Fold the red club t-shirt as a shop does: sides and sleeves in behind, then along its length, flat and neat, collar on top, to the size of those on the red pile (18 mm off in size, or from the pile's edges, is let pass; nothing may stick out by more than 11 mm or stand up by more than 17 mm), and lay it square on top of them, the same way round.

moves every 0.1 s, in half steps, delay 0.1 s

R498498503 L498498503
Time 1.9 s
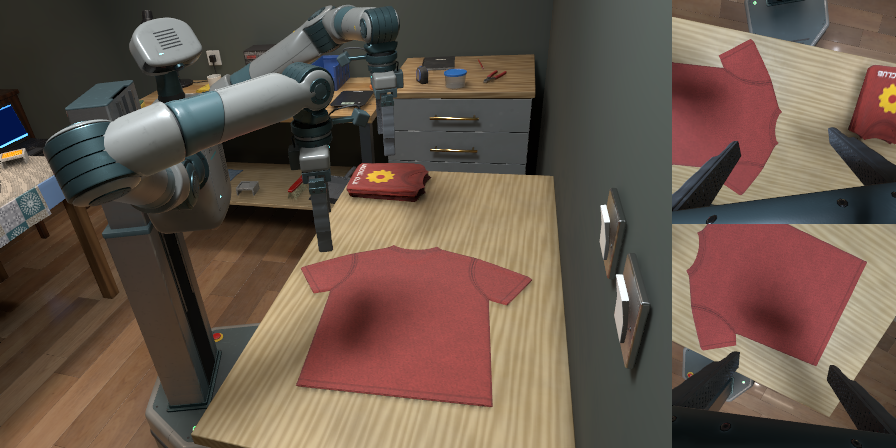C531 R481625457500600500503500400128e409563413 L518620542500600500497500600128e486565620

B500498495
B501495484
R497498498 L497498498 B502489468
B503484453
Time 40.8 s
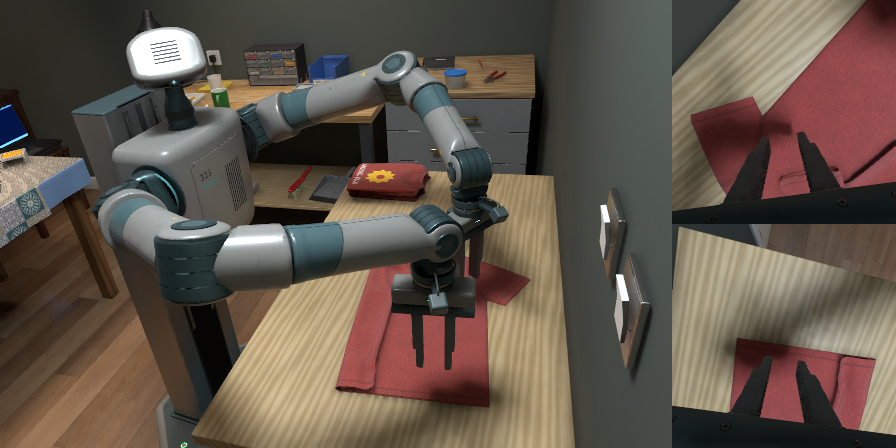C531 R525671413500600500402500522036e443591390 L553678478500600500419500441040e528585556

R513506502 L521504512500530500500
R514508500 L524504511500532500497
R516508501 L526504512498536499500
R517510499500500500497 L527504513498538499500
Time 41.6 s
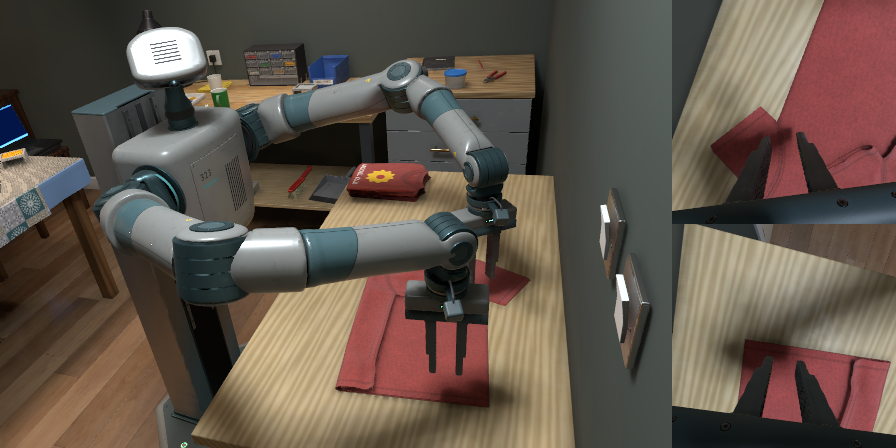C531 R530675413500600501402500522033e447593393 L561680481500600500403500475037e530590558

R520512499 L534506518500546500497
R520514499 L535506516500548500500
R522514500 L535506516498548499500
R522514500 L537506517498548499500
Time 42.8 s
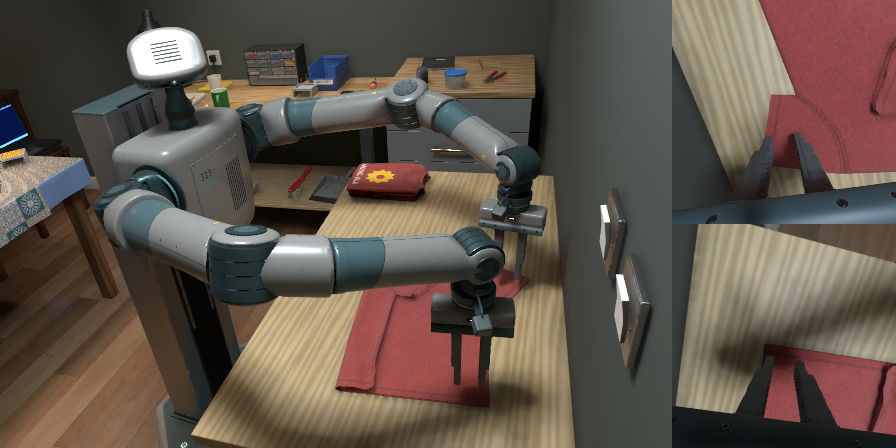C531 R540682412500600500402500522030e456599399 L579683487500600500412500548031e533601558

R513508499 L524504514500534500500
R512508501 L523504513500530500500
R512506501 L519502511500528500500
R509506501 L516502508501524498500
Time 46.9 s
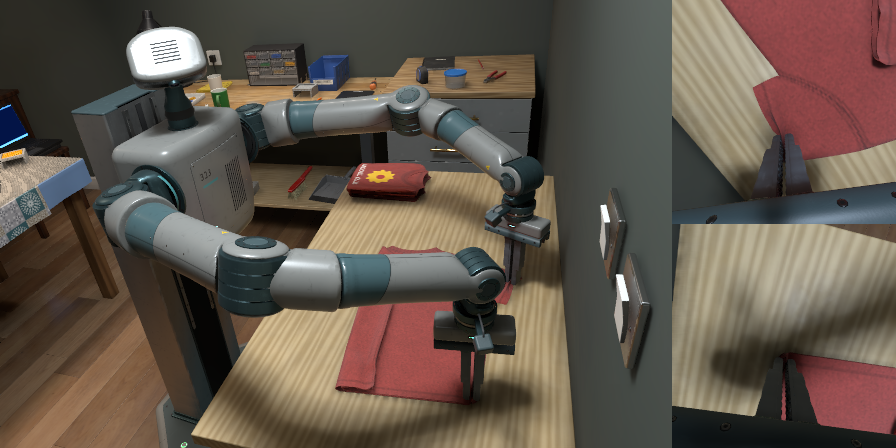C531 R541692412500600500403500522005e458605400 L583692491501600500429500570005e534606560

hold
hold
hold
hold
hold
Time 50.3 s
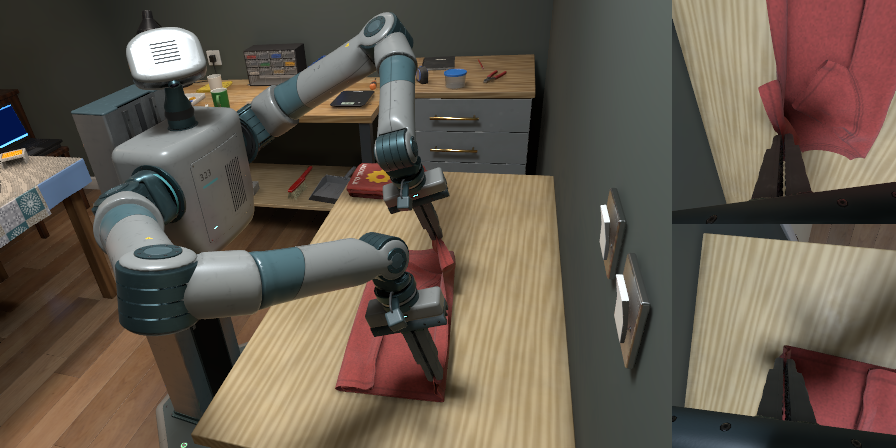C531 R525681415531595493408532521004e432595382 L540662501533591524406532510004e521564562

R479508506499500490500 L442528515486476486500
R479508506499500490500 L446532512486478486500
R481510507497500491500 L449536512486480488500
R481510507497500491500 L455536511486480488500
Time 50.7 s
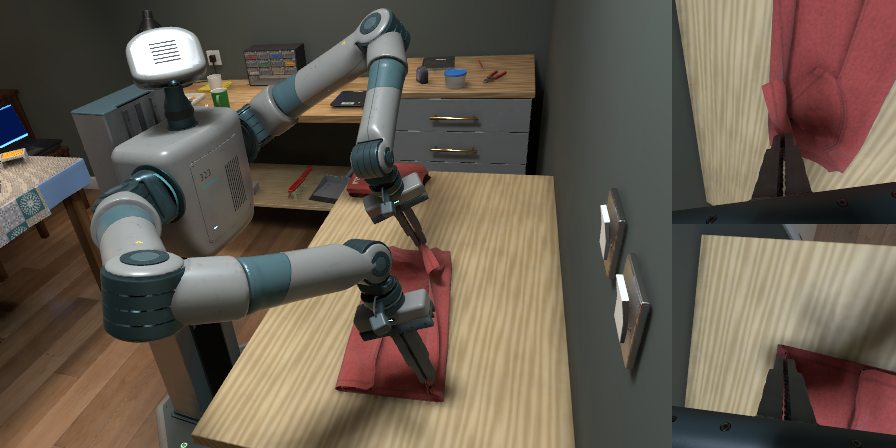C531 R522683416536593492410537521004e428595380 L531667503538590522408540496004e519562560

R484510506497500491500 L459538511488482489500
R486510507498500492500 L462538511488484489500
R487510506498500492500 L465538510489486491500
R488510504498500492500 L470536509488488492500
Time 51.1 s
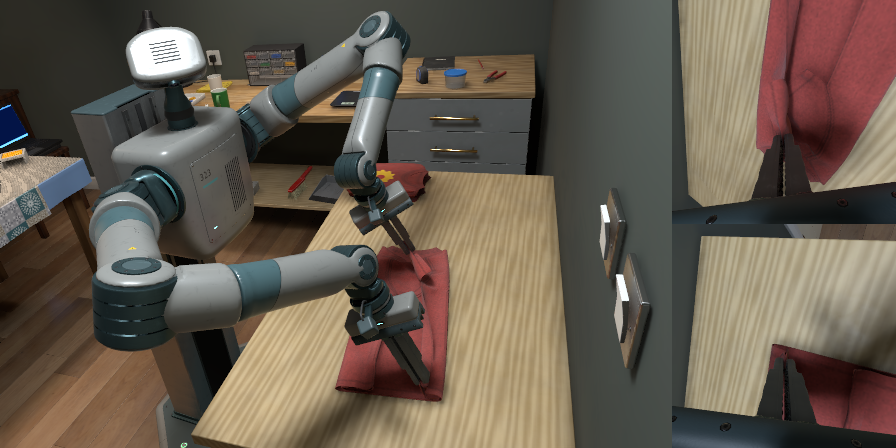C531 R520684417541591490412542521004e425597379 L524673505541589519412544484004e519563557

R491510503498500492500 L476536508491488492500
R492508504498500492500 L478534507491490492500e501516474
R492508504498500492500 L479532506493492493500
R493508503498500492500 L482530505493494493500
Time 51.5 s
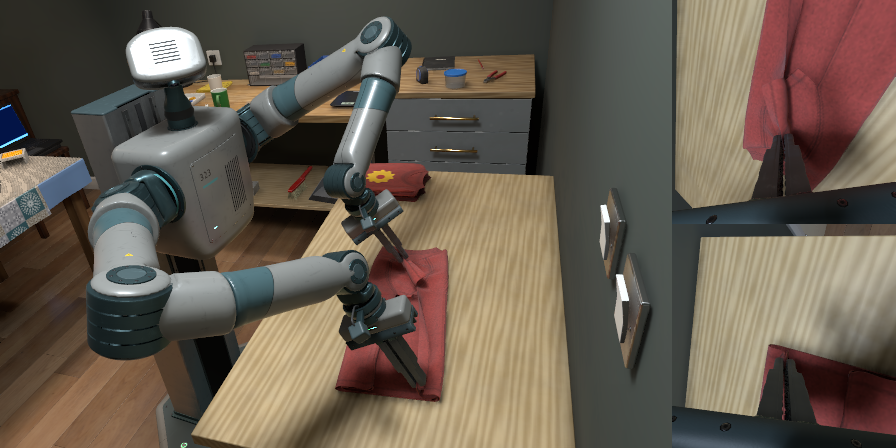C531 R519686417545589490413546520004e423599377 L521679506544588518415547477004e519565554

R493506503 L485530504494494494500
R496508502499500494500 L488530504496496495500
R495508504499500494500 L491530503496496495500
R498506503 L493522503
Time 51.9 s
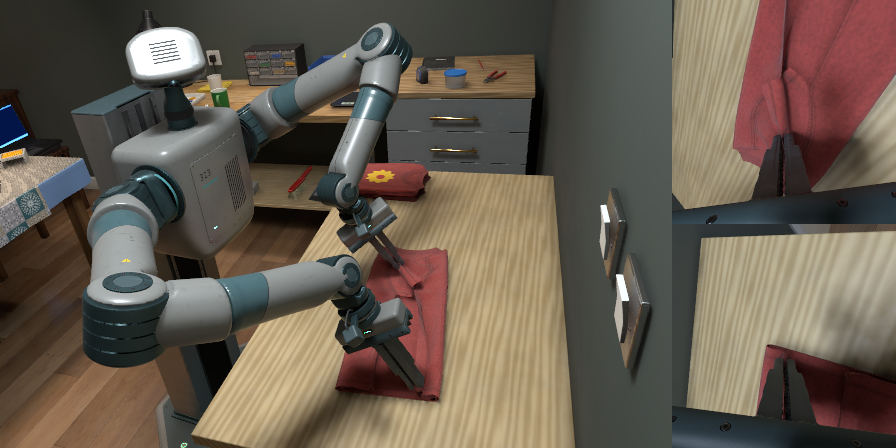C531 R518688417548587489415549520004e421601376 L519684506546587516417549473004e519567550

hold
hold
hold
R499498502
hold
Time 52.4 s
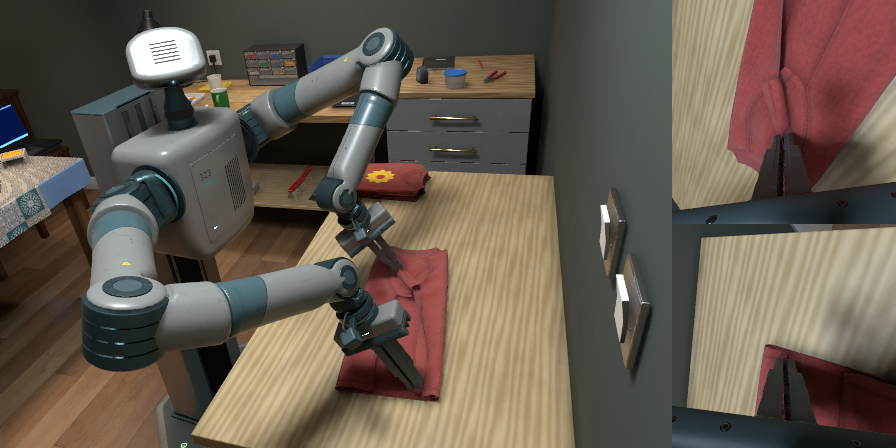C531 R518689417549587489416550520004e421602376 L518686506547587516418550472004e519570548

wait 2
R496500502502500511510 L497500501496500509510
R496500502503500524506 L494500501491500521509
R496500502505500532500e543466526 L494502501489500531500
R494500506507500536500 L494502501487500534504
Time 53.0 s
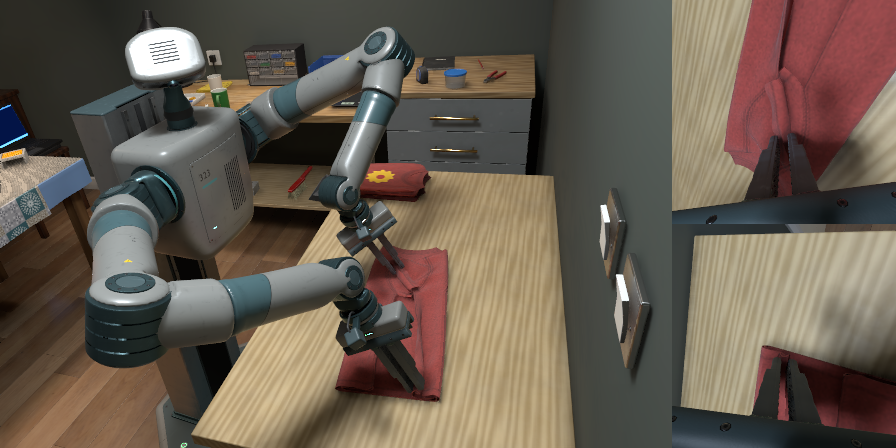C531 R517689417543590490413544520010e422601377 L517686506542590514415544471013e521570551

R492500504507500536503 L491502499486500536500e530520582
R492498504509500537507 L489500498486500536505
R491500503508500539500 L489500498486500536500
R492498504508500539503 L489500498486500536505
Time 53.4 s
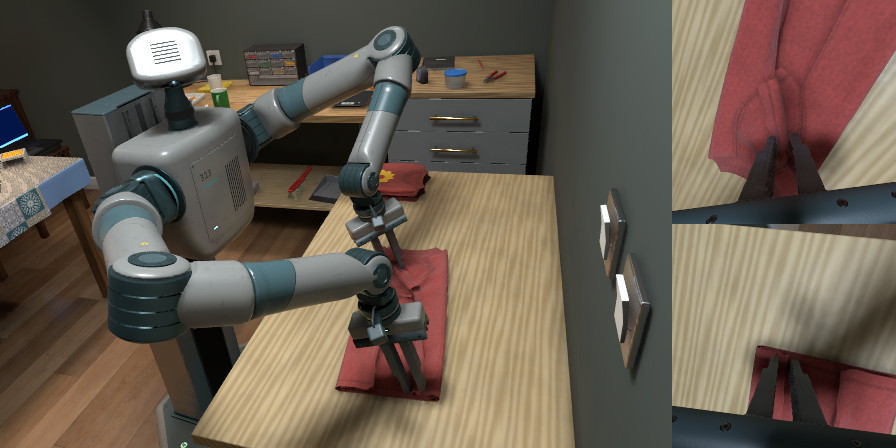C531 R516689417524597494406525522017e429596381 L516687506523597508408525469021e525572564

R494498506506500538500 L491500499486500536500
R491496506507500536500 L489498498487500534500
R487496506505500525500 L485496497491500525500
R481498507 L480494494
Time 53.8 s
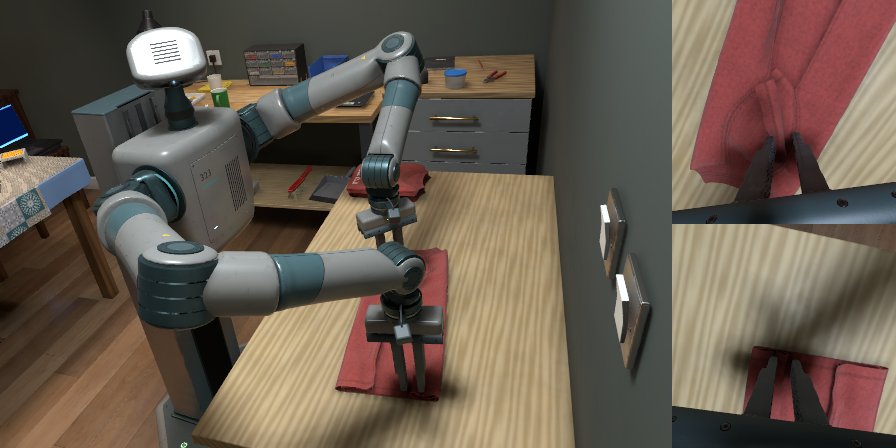C531 R515690418504600499403504523020e437596385 L515687505504600502406505468026e530578575

R475498505 L474492492
R472498506501500503500 L472490491
R472498506 L471490493
R474498507 L474490492
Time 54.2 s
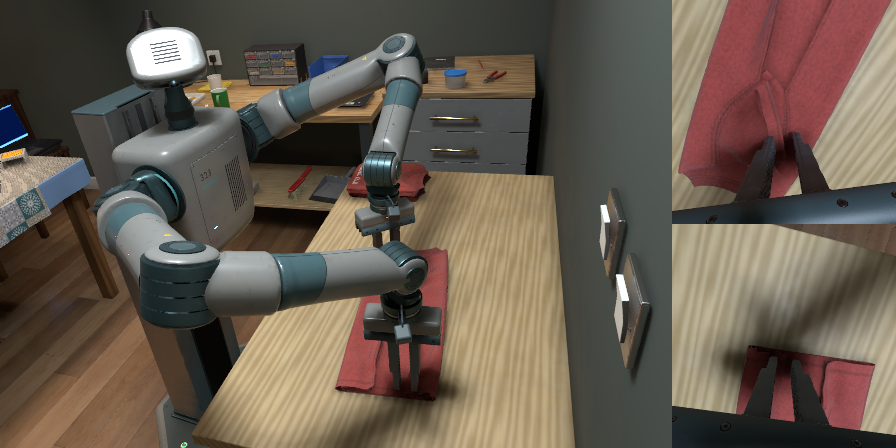C531 R512689419500600500403500523020e438596385 L511686504500600500405500468026e530579577

R474498507 L482480495
R476496508 L489466498500500500504
R480488508 L493456500e491476506
R488478511 L497452501e491474511
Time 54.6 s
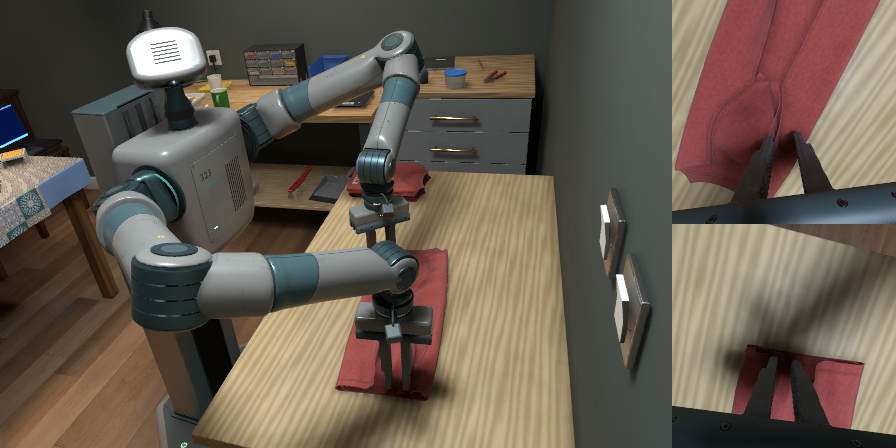C531 R508689419500600500403500523020e435595384 L509683503500600500405500468030e530577576

R494466513 L502464501500506500500e493482510
R497456515 L506480502500514500500e499496509
R499448516 L509492501500520500500e504508505
R501444517 L512496501500524500500e507512504
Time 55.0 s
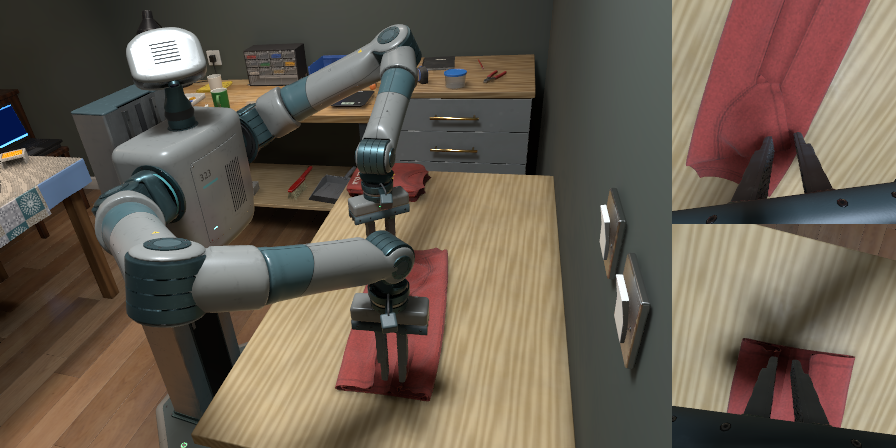C531 R507684421500600500403500523020e434593384 L509678503500600500404500471030e528574577

R498444518 L513498499500528500500e507514504
R499446516 L516500498500530500503e507514504
R499452516 L516500498500534500500e507516504
R498460513 L517500499500536500500e507516504
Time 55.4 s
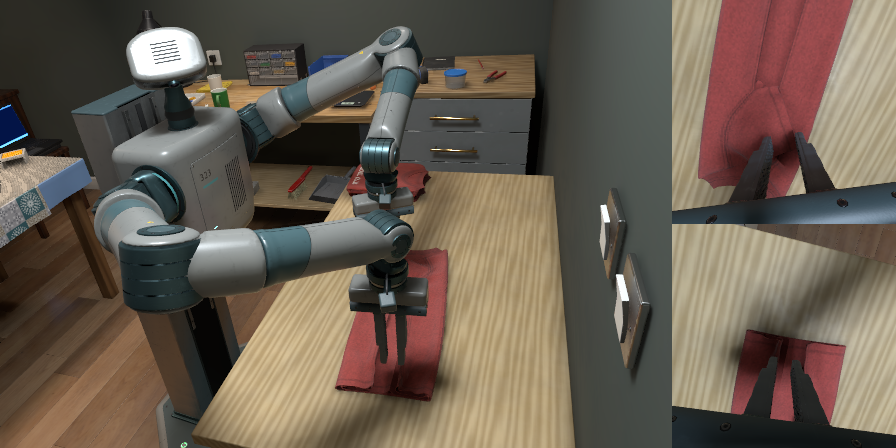C531 R507676424500600500403500523020e434589385 L512677502500600500401500486033e529575578

R497470515500502500500 L519500501500538500500e507518504
R492480519500506500500 L520500499500540500500e508520503
R489486524500510500500 L521500497500542500500e508518506
R488488526500512500500 L521500497500544500500e508518506
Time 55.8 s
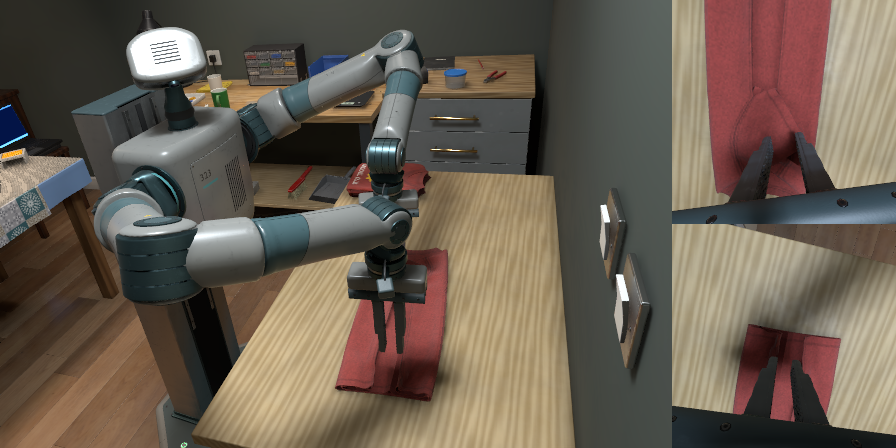C531 R507672426500600500403500524020e434586386 L515678502500600500400500507033e530577579

R486488529500514500500 L523500498500544500500e507518504
R485488531500516500503 L523500498500546500503e508522506
R484486535500518500500 L523500498498546499500e507520504
R482486538500520500500 L523500498498548499500e507518504
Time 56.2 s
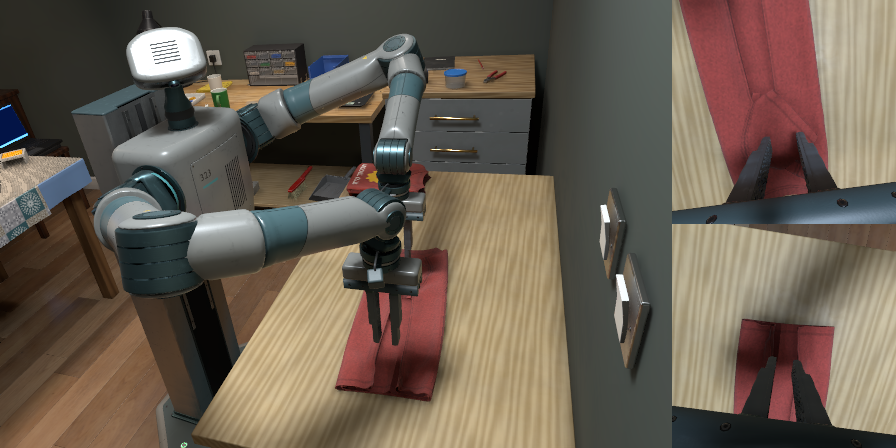C531 R505670430500600500405500532023e434584387 L518678501500600500405500531036e531580580

R481486540500522500500 L523500498500548500500
R480486542500522500500 L523500498500548500500
R480484542500522500500 L524500497500546500500
R478484543500522500503e509478516 L524500497500544500500
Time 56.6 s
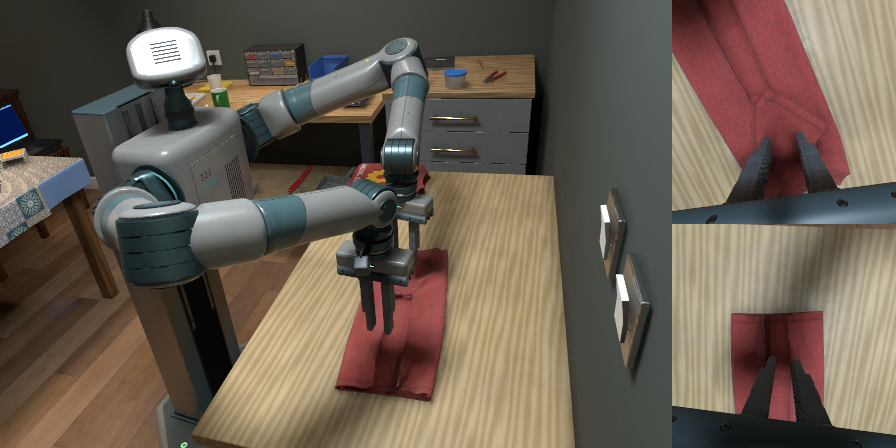C531 R503668436500600500410500543023e435582388 L522678501500600500416500555036e532582580

R478484543500522500500 L523500498500544500500
R478484543500522500500 L520500499498542499503
R480484542500522500500 L518500498498542499500
R481486540500520500500 L518500498498540499500
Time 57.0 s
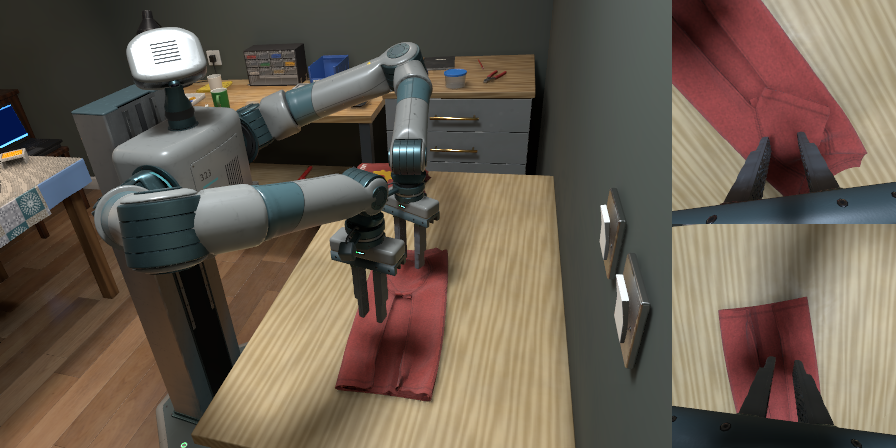C531 R500666443500600500415500553026e436578390 L526678500500600500432500573039e533585581

R482486538500520500500 L518500498500536500500
R483486537500518500500 L517500499500534500500
R482488534502518501500 L516500498500532500500e503510492
R485488531502516501503 L514500500500530500500e502506494
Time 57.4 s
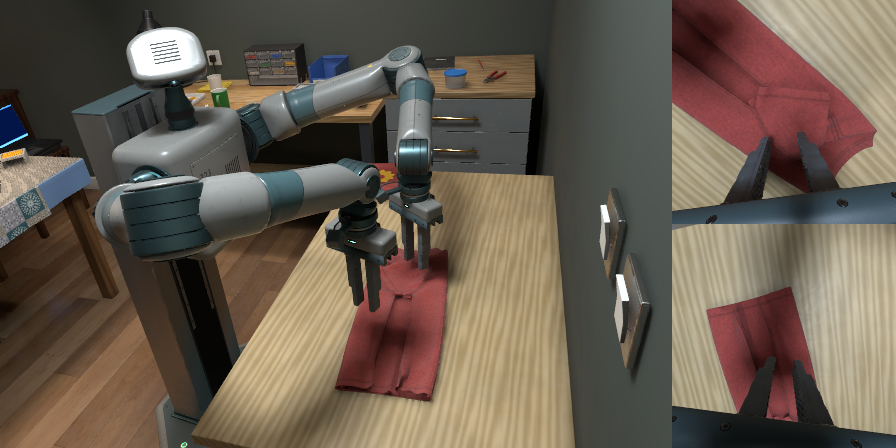C531 R497664449500600499422501562026e437575392 L529679499500600500448500585039e533587581

R487490527500514500500 L513500499500526500500
R487492523500510500500 L510500499500522500500
R492494516500508500500 L507498500500516500500
L503498499
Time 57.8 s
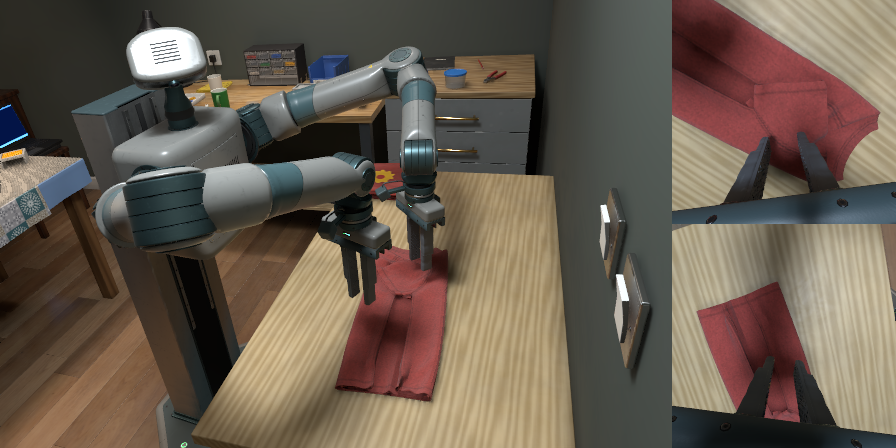C531 R495663453500600500426500568029e438573394 L531679499499600500460500592039e533588581

R497496505
hold
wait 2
L499498502
B500499500
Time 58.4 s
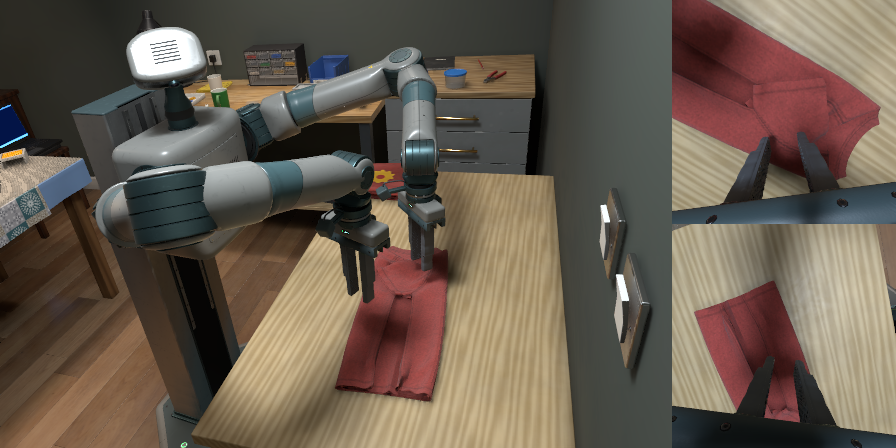C531 R495663453500600500427500569029e438572395 L531679499499600500463500593039e533588581

B501490500
B502475500
L496498495501500498500 B504461500
B504455500
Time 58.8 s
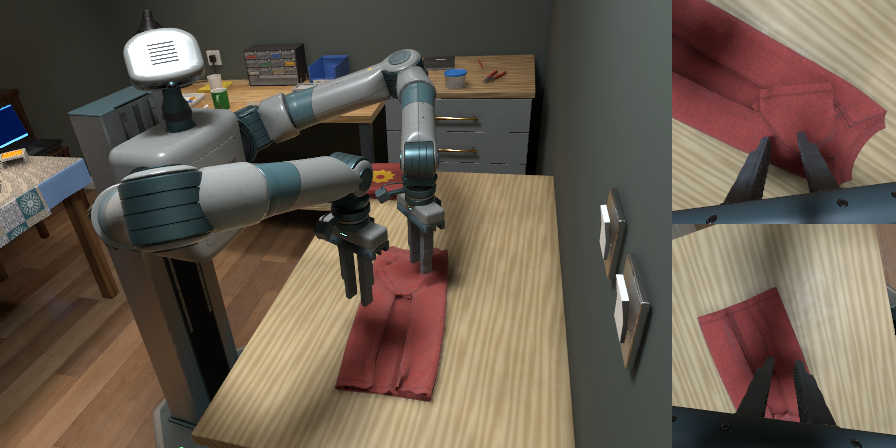C531 R494662448500600499427500569029e437572390 L530679494499600499463500593039e532588577

B504457499
B503468499
B501485500
hold
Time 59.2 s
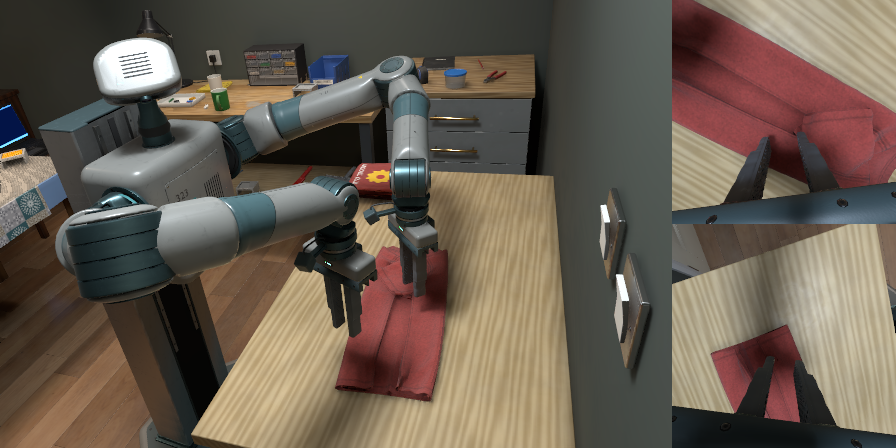C531 R487663430500600501428499569029e431572373 L524679476500600501463499593039e527588559

hold
hold
hold
hold
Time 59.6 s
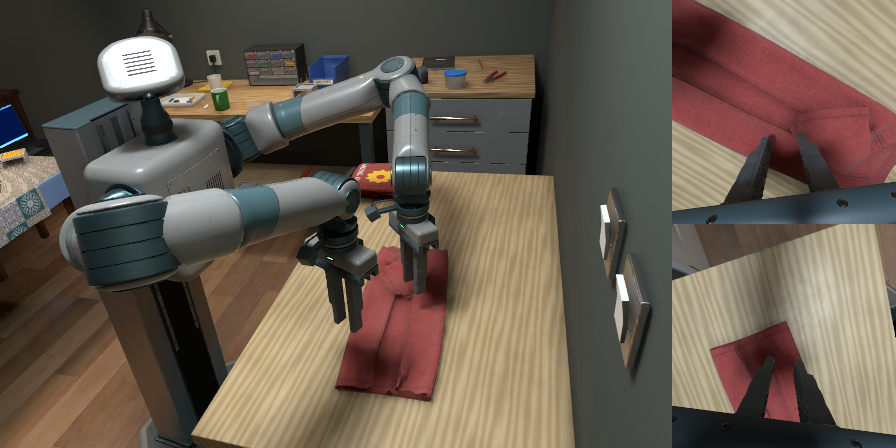C531 R488662433500600500427500569029e431572373 L524679478500600500463500593039e526588560

hold
hold
hold
R497502501500506500500 L501498503500494500500
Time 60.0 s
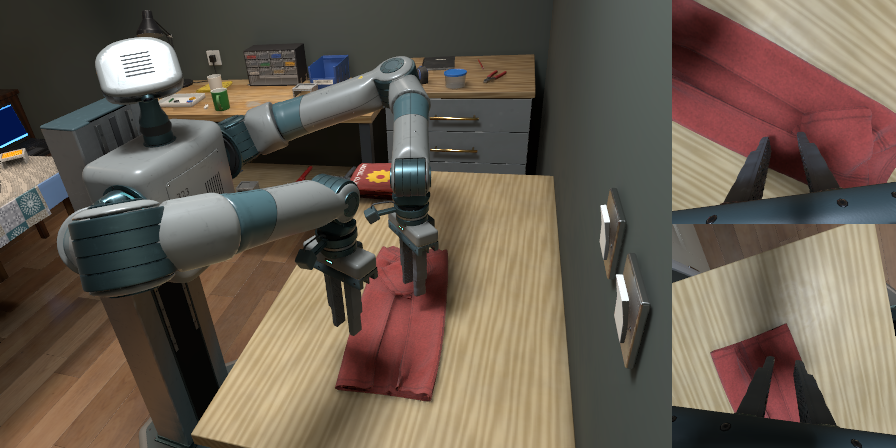C531 R488663432500600500427500569029e431572373 L524679477500600500463500593039e526588559

R497506498501512498500 L504498501500486500500
R497510498501518498500 L508496503500480500500
R497512498499522497500 L512496503502478501500
R495512497499526497500 L514496504503474499500
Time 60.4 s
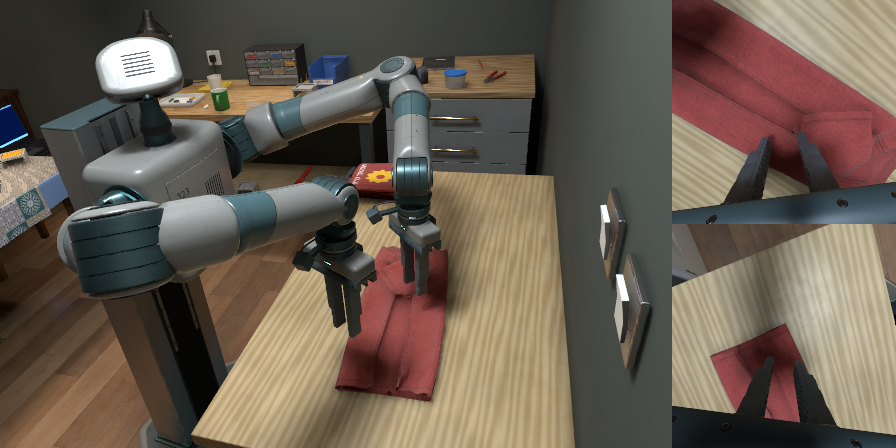C531 R488664431500600501432500573029e430573373 L525679477500600500456500590039e526588559

R495514497499528497500 L514496504503472499500
R496516495502532497500 L515496503501470498500
R496518495502534497500 L515496503501470498500
R494520494501536496500 L516496501500468500500
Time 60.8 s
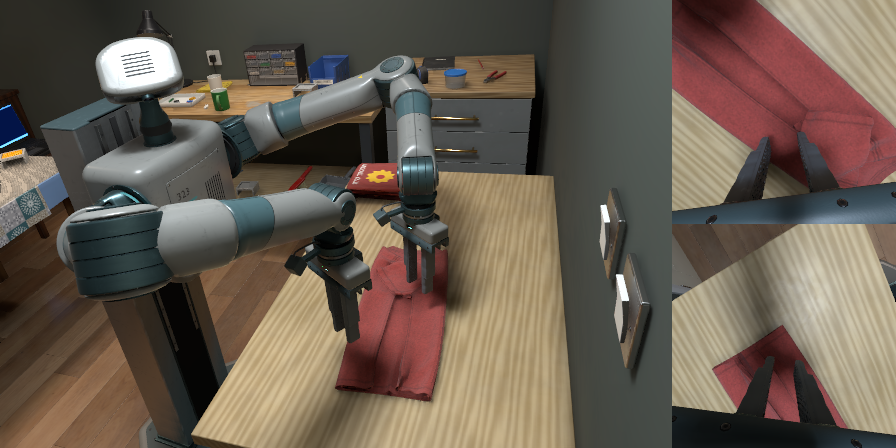C531 R487666431502600501444501583029e430573372 L528678478500600501443499582039e526588559

R494520494501536496500 L516496501502466501500
R493520496501538496500e497500498 L517496499502464501500
R494520494501540496500e498500499 L517496499503462499500
R494520494501540496500e498500499 L518496498503460499500
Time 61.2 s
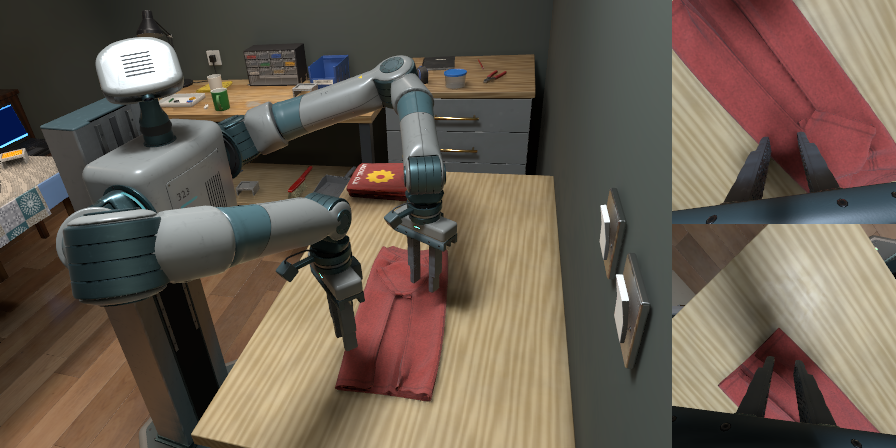C531 R487670430504600500462501593029e429574371 L530678478499600502429498570039e526587558

R494522494501540496500e499504497 L517494497503458499500
R494522494501540496500e499506494 L517496497503458499500
R494522494501538496503e501508496 L516496494503456499500
R494520494501538496500e501508496 L516496491503456499500
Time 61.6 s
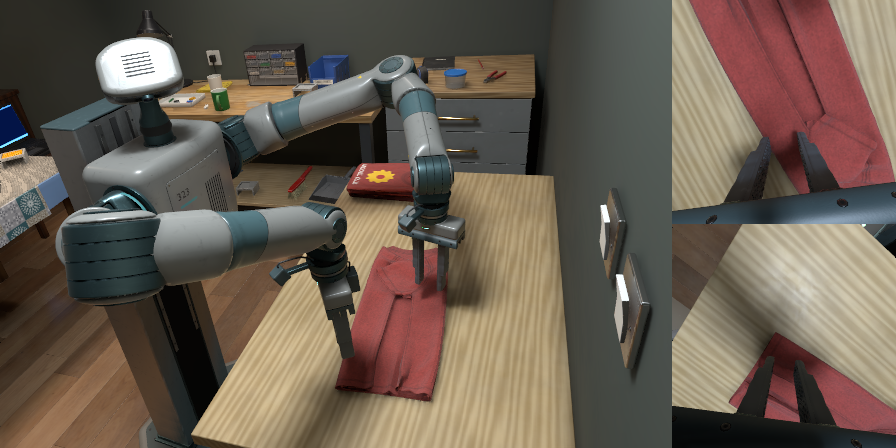C531 R486673428506600500483502599029e428574371 L533678477498600504415497553039e526587556

R494518494502536497500e501506498 L515496488501454498497
R494518494502534497500 L513494487501454498500
R496516495502532497500 L514494486501454498500
R495516497501530496500 L511496483503452499500e497496469
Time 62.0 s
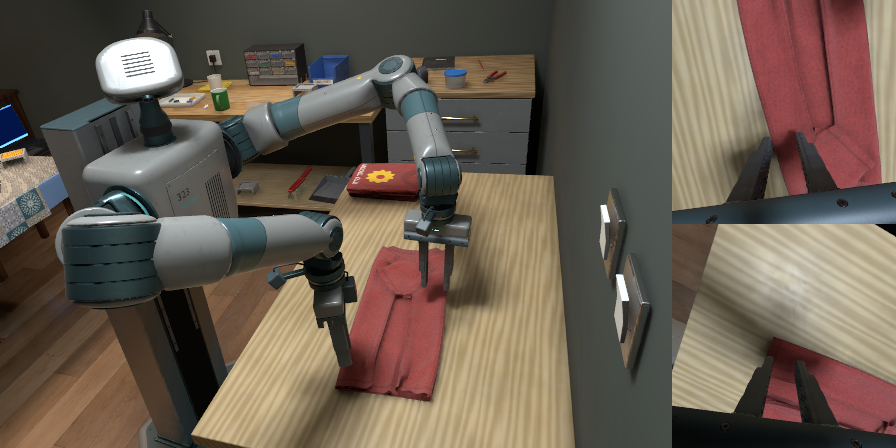C531 R485677427508600499503501600032e428574370 L536677475498600504405496530036e525586553

R495514497501528496500 L511496481502452501500e496496466
R495512497499524497500 L508498477502452501500
R495510497499520497500 L508496474503450499500
R497506498501514498500 L504496472503450499500
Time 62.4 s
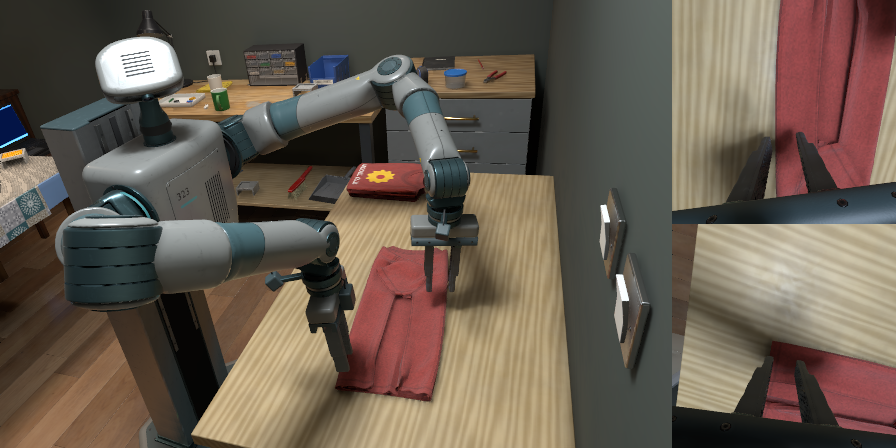C531 R485679426510599498518500598032e428575370 L538677472496600505400496504036e525585549

L504496469503450499500
R499500502500504500500 L502498468503452499500
L500500464503452499500
L498500463503452499500
